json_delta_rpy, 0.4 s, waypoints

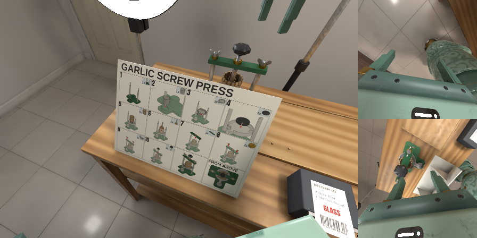R 523 -333 1155, 0 0 -100, -100 -7 0, 66. L 192 363 656, 0 0 -100, 0 -100 0, 110. Base. Camera 166 -17 1303, 61 -14 -78, -23 -97 0

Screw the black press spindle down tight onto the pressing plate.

{"done": true}
